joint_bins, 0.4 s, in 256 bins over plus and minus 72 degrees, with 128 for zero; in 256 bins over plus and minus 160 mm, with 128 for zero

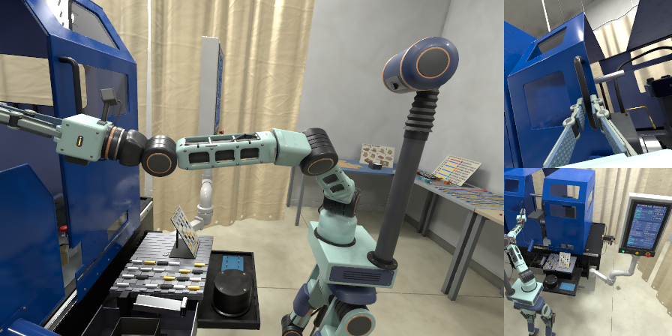R joints -56 52 -50 60 25 -23 13, 809 430 1462, 91 32 26, 33 -95 0, 15. Torso joints 429. Base. Camera 380 832 1514, -2 -96 -26, -100 0 9

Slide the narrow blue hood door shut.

128 121 122 145 124 122 131 22 128 128 128 128
